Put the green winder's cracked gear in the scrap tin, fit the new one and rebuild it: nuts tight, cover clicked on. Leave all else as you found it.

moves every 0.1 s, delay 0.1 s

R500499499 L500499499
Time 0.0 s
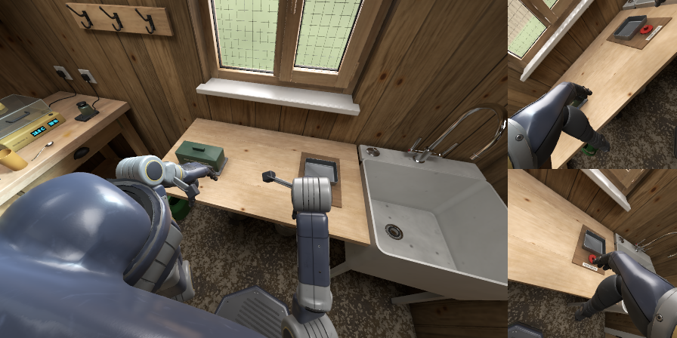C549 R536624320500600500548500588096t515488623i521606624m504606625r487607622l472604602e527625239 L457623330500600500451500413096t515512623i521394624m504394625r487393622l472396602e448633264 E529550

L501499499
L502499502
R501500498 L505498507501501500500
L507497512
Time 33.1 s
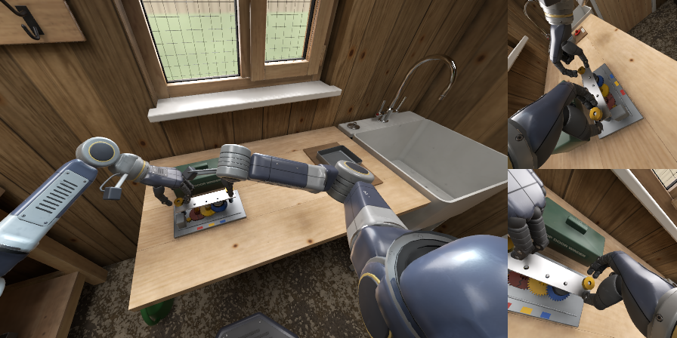C543 R478614345499600500489500599035t515522624i524572625m507572625r490541565l478540557e560585324 L439614332500600500403500475035t515478624i524428625m507428625r491460565l479461559e383581259 E482543

R501501499500523499500i500488500e478485507 L501500499500524500500
R501500499500512499500t500503499i499498499m500498499 L501500499501512501500t500495499i499503499m500502499
Rt502509497i499499498m499499498r500501498l500500498 Lt501489496i498504498m499502498r499500498l500500498
Rt503517494i498495497m499496496r500500497 L500500499500500500500t502481493i498508496m499505496r500500497
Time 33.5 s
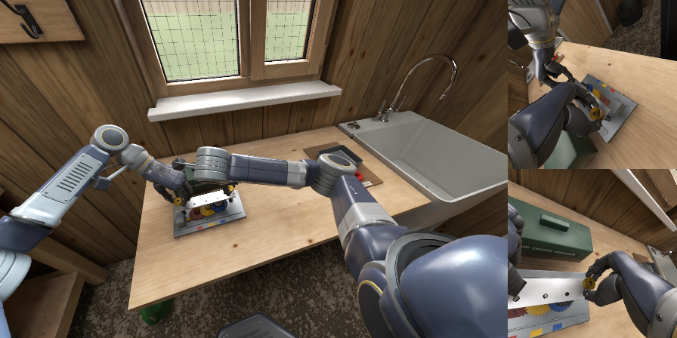C543 R478614345500600500519500598022t514527625i524564626m507564625r490540566l479539560e549581327 L439614332500600500400500506021t515472625i524435626m507436625r491460566l479461559e388579267 E482543

Rt503520494i499492498m499493497l500500497 L501499499t502480493i499510497m499507497l501500497
R501499500500496500500t503520493i499491497m500493497r500500497l501500497 L502499499500496500500t503480493i499511496m500508497r500500497
R501499500500479500500t503521493i498490497m500493497r500500497e522496499 L502499499500477500500t503479493i498512497m500508497r500500497l501499498e489503483
R501499500500462501500t503523492i498488496m500491497r500500497l501500498 L501499499500457501500t503477492i498513496m500509497l501500498
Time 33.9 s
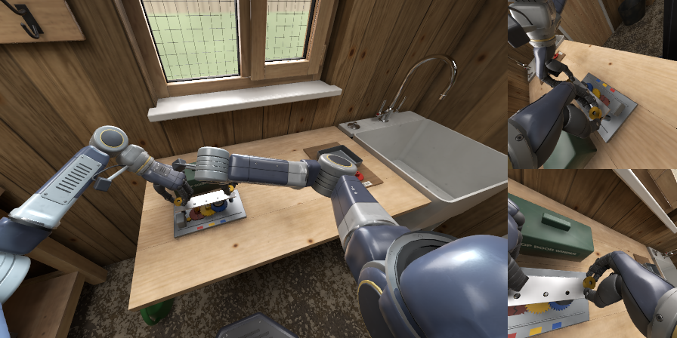C543 R478614344501600500512500599019t515529624i524564625m506562624r490540562l479540556e549581327 L439614332500600500400500499018t514470624i524436625m506437624r490460562l479461556e388580267 E482543

R501498500500455501500i498488497r500500497l500500498e546500491 L501499499500450500500r500500497l500500498e481505466
R501499500500455500500l500500498 L501499499500451500500
R501499500500456500500r500501497l500500498 L501499499500453500500t504476492r500500497l500500498
R501499499500458501500e530502488 L502499500501454500500e495501489
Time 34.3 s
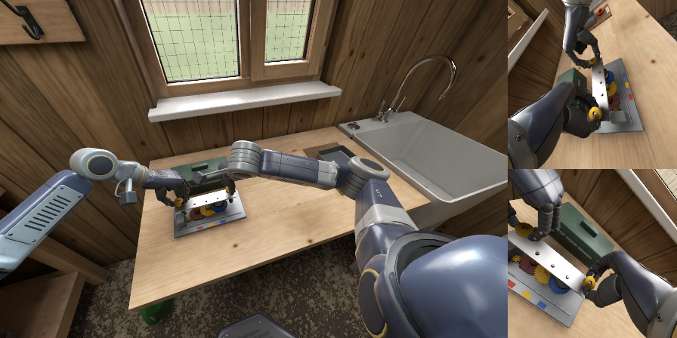C543 R478614345501600500449501586019t515530624i524565625m506562624r491540559l479540554e567581324 L439614332499600499427499432018t514470624i524436625m506437624r491460559l479461554e380581253 E482543

R501499499500459501500t502523492i498487496l500501498 L502499500501455500500
R501499499500459501500 L501499500500455499500t505476491r499499499l500499499
R501499499500459501500r499501499 L501499500500455499500
R501499499500457501500 L502499501500452500500e514493531
